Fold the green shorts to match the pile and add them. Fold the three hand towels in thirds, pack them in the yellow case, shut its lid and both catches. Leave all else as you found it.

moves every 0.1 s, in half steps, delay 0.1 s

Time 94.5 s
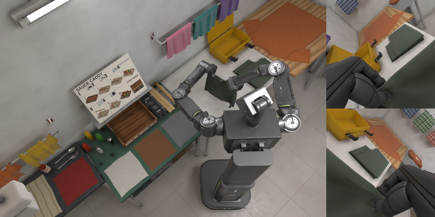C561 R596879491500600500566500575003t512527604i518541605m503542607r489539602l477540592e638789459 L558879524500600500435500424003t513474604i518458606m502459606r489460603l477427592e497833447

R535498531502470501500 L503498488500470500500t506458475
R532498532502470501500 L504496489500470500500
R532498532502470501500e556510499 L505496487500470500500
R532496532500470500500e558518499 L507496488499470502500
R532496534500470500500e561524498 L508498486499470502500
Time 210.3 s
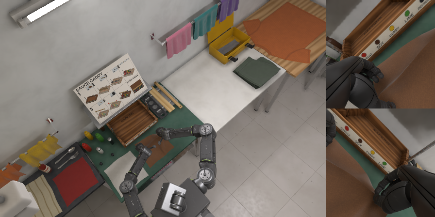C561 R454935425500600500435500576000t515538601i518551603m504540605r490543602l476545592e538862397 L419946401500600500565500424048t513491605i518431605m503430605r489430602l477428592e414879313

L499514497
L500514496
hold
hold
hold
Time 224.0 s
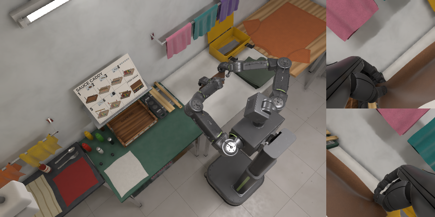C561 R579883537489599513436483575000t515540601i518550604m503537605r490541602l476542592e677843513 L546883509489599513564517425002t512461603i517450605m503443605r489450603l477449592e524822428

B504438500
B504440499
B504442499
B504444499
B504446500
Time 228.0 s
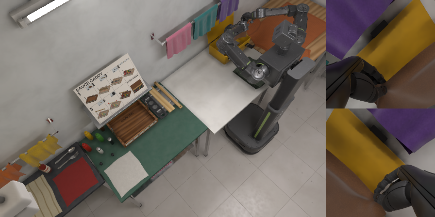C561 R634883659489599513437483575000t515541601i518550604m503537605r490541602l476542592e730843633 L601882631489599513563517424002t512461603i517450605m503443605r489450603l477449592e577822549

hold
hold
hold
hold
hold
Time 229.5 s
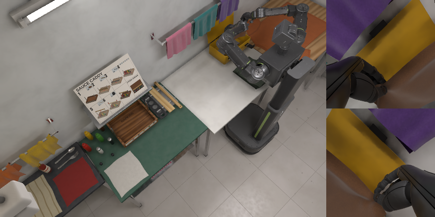C561 R634883659489599513437483576000t515541601i518550604m503536605r490541602l476542592e730843633 L601883632489599513563517425002t512461603i517450605m503443605r489450603l477449592e577822549

R475538520 L476540518
R471542523502498501500 L472542521500498500500
R471542523 L472542521
R474540522 L472540521502498501500
R474538522 L474540522
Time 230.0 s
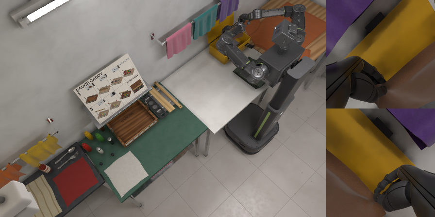C561 R629891664489599513436483575000t515541601i518550604m503536605r490541602l476542592e724847635 L596891636489599513564517425002t512461603i517450605m503443605r489450603l477449592e576829551

R474536526 L475538525
R474536528 L474536526e509532514
R474534528 L474534528e513528516
R474534526 L472534528
R474532526 L474534526
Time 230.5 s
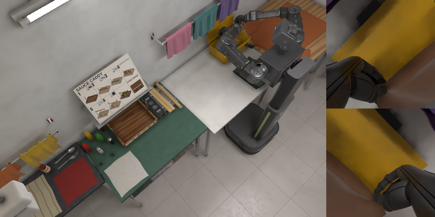C561 R623899670489598513436483575000t515541601i518550604m503536605r490541602l476542592e717850636 L590899642489599513564517425002t512461602i517450605m503443605r489450603l477449592e578835554

R474534526 L474534526
R476534527 L475534525
R484532517 L483530517
R491528507 L491528507
R498526499 L498526499
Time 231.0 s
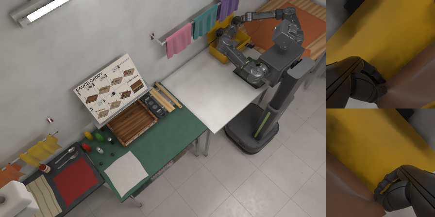C561 R619906676489598513436483575000t515541601i518550604m503536605r490541602l476542592e712853637 L586906647489599513564517425002t512461602i517450605m503443605r489450603l477449592e580841556

R501524496 L502526494
R502526494e491506501 L502526494e499530504
R503526493e493498502 L503526493e500532500
R508524486e503504499 L508526486e494528500
R515524478e510514497 L515524478
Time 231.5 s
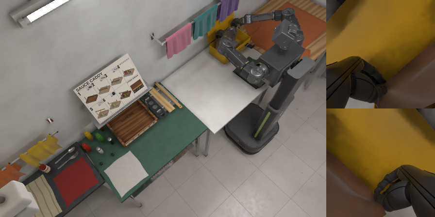C561 R619912676488598514436482575000t515541601i518550604m503536605r490541602l476542592e711854637 L586912648489598513564517425002t512461602i517450605m503443605r489450603l477449592e580847556

R522522472 L520522471
R524522471 L523524468
R524522471 L523524468
R523524470 L523524470
R523524470 L523524470
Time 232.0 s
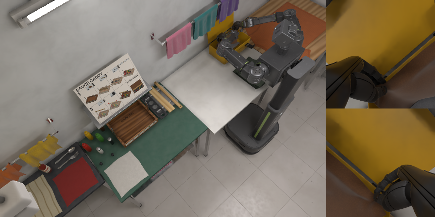C561 R623917671488598514436482575000t515541601i518550604m503536605r490541602l476542592e716857636 L590917642489598514564518425002t512461602i517450605m503443605r489450603l477449592e579849555

R523524468 L523522470
R523520468 L523520468
R526520467 L524518467
R526518467 L524518467
R526518467 L524518467e500504500
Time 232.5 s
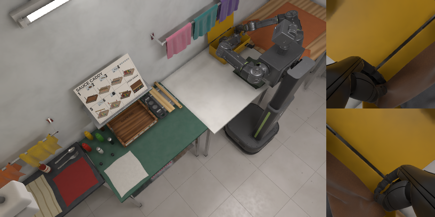C561 R628922665488598514436482575000t515541601i518550604m503536605r490541602l476542592e721860634 L595922637489598514564518425002t512461602i517450605m503443605r489450603l477449592e577851554

R525518469 L526518467
R525518469 L526518467
R525518469 L526518467
R523516468e515502495 L523518470
R516512476 L516512476
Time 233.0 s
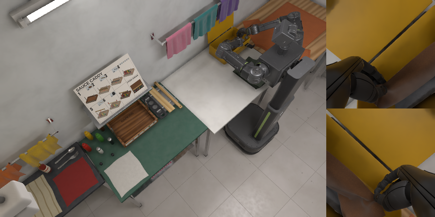C561 R633926659488598514436482575000t515541601i518550604m503536605r490541602l476542592e725862633 L600926630489598514564518425002t512461602i517450605m503443605r489450603l477449592e577852554

hold
hold
hold
hold
hold
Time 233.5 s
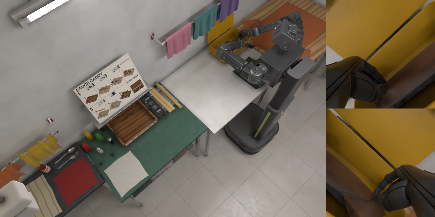C561 R635927657488598514436482575000t515541601i518550604m503536605r490541602l476542592e726861633 L602927629489598513564518425002t512461602i517450605m503443605r489450603l477449592e577853554

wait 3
R501492496
R501484496 L501496496
R501478496
R501474496 L502494494
R503474497
R503476497 L500494496
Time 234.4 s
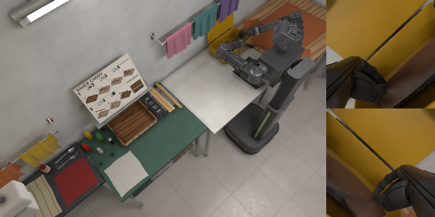C561 R635925657488598513436482575000t515541601i518550604m503536605r490541602l476542592e727860633 L602927628489598513564518425002t512461602i517450605m503443605r489450603l477449592e577853554

R501482496
hold
hold
hold
hold
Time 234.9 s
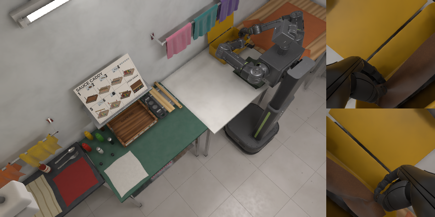C561 R635921657488598514436482575000t515541601i518550604m503536605r490541602l476542592e728859633 L602926628489598513564518425002t512461602i517450605m503443605r489450603l477449592e577852554

hold
R497506503498500499500 L497504501
R493512506 L494512504498500499500
R489518511499500497500 L490516509
R489520513499500497500 L487518510497500497500
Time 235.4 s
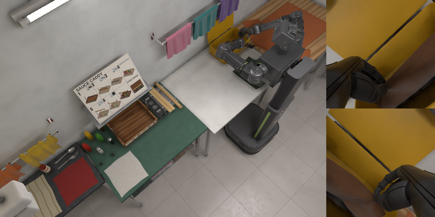C561 R635923657489599513436483575000t515541601i518550604m503536605r490541602l476542592e726860633 L602928629489599513564517425002t512461602i517450605m503443605r489450603l477449592e578853554

R486520514497500497500 L487516512
R483518515 L484516513497500497500
R483516517497500497500 L483514515
R483516517 L483514517497500497500
R484516519497500497500 L483514517
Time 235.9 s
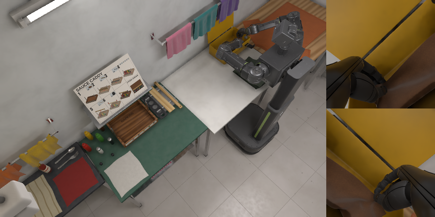C561 R632927661491599511436486575000t515541601i518550604m503536605r490541602l476542592e722861634 L599931632491599511564514425002t512461602i517450605m503443605r489450603l477449592e579856554

R482516519 L483514517497500497500
R482516519497500497500 L483514517
R482518519 L484514517497500497500e510526502
R484518517497500497500 L485514516e510528502
R485518516e468502505 L486516514497500497500
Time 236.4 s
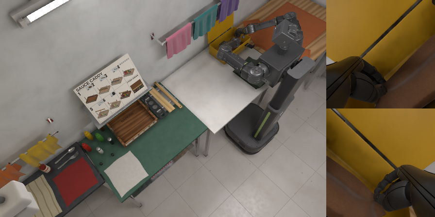C561 R628931665493599508435489576000t515541601i518550604m503536605r490541602l476542592e717862635 L596934636493599508565511425002t512461602i517450605m503443605r489450603l477449592e580859555

R485518516497500497500 L484516513
R486518514 L484516513497500497500e514526503
R486518514497500497500 L486516514e514530501
R486518514 L486514514497500497500e514532501
R485518516497502497500 L487514512e514530501
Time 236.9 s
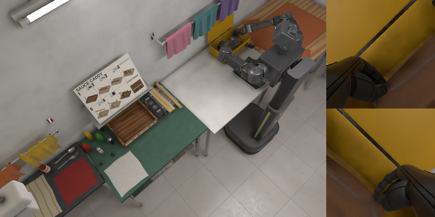C561 R625935669495600506435492575000t515541601i518550604m503536605r490541602l476542592e711863635 L592938640495600506565508424002t512461602i517450605m503443605r489450603l477449592e582864555

R486518514 L487514512497500497500e518528503
R489516511496500499500 L488514508e516526502
R491514507 L491512505e516524502
R494512504498500499500 L494510504e513524499
R494512504 L497508503500500500500e513520499
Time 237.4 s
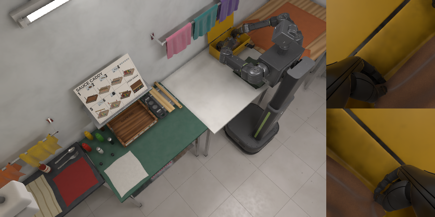C561 R622940672497600503435495576000t515541601i518550604m503536605r490541602l476542592e706865635 L590942642497600504565505424002t512461602i517450605m503443605r489450603l477449592e585870555

R494512504499500497500 L495508502498500499500e514518501
R494512504 L495506502e514518501
hold
L498502499501500498500
hold
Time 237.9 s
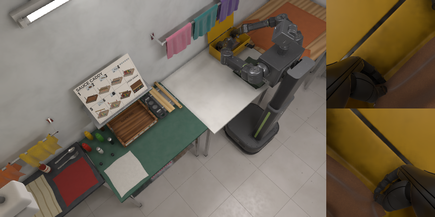C561 R621942673498600503435497576000t515541601i518550604m503536605r490541602l476542592e703866635 L589943644497600503565504424002t512461602i517450605m503443605r489450603l477449592e587873555

hold
hold
R501502496 L500502494
R502506494 L502504494
R505510493 L502506494e508516497
R506510491 L502506494e508520497
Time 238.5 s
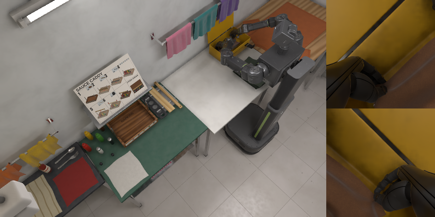C561 R621943673498600503435496576000t515541601i518550604m503536605r490541602l476542592e703866635 L589944643498600503565503424002t512461602i517450605m503443605r489450603l477449592e587874555

R503508493
hold
hold
hold
hold
Rt498497501i500501500m500504500r499504500l499504501 Lt501497499i500504499r500497500l500497500
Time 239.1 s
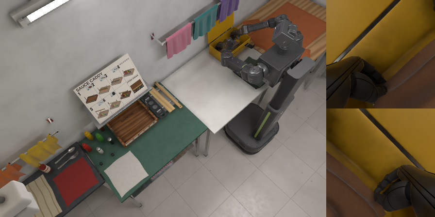C561 R622945672498600503435496576000t515541601i518550604m503536605r490541602l476542592e703867635 L589945643498600503565503424002t512461602i517450605m503443605r489450603l477449592e587876554

Rt498487503i500505501m500511500r499513501l499512501 Lt501510501i500497500m500499500r500493500l500493500
Rt497480503i500508501m500520501r500516500l500518500 Lt500518502i500492500r500491500l500493500e505508498
Rt497480503m500517501r501511500l501513500 Lt500519502i500491501m500498501l500493500
Rm500513500r500508499l501507499 Lt500512501
Rt500496500m500505500l501503499 Lt500505500i500498500
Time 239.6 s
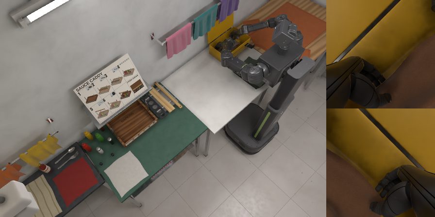C561 R622944672498600503435496576024t512520605i518558605m503557605r490557602l476559592e703867635 L589945643498600503565503424025t513479605i517442606m503441605r489441603l477440592e588877554

Lt500501500
hold
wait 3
Le504508500
R501496498
Le506514496
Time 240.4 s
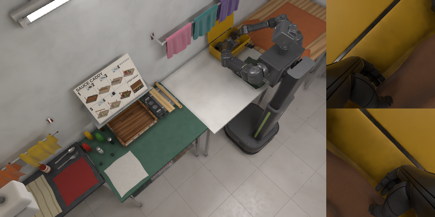C561 R622945672498600503435496576026t513520604i518558605m503559605r489560602l477561591e703867635 L589945643498600503565503424026t513480605i517442605m503441606r489441603l477439592e588877554

L500496496
hold
Le505510498
hold
L499498497
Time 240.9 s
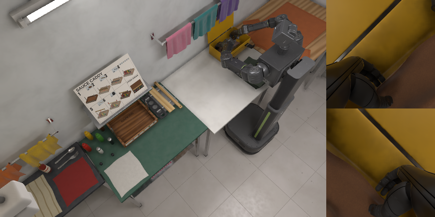C561 R622944672498600503435496576026t513520604i518558605m503559605r489560602l477561591e703867635 L589945643498600503565503424026t513480605i517442605m503441606r489441603l477439592e588879553

R500496496
hold
hold
hold
hold
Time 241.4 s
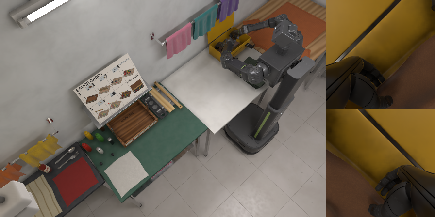C561 R622944672498600503435496576026t513520604i518558605m503559605r489560602l477561591e704867635 L589945643498600503565503424026t513480605i517442605m503441606r489441603l477439592e588879553

hold
hold
R501490496 L501488496
R501480496 L501478496
R501472496 L501472496
R501470496 L500470496
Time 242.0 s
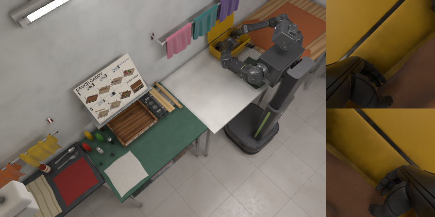C561 R622942672498600503435496576026t513520604i518558605m503559605r489560602l477561591e704866635 L589942643498600503565504424026t513480605i517442605m503441606r489441603l477439592e587879552

R501470496 L500470496
R500470496 L500470496
R500470496 L501470496
R501472496 L500472496
R501480496 L500478496
